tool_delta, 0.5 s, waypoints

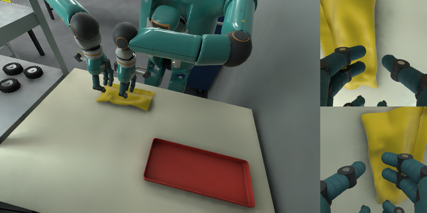R -171 447 452, 7 100 4, 23 -6 97, 20, tips 0 -19 145, 12 18 146, -12 18 146. L -81 448 431, -5 100 6, -23 5 -97, 20, tips 0 19 145, 12 -18 147, -12 -18 147. Base. Camera 552, 9 77 63, 99 -11 0

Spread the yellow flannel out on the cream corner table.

R552585551506507500502t500499500i500501500m500501500 L578408547493506500502t500501500i500500500m500500500 B500500500
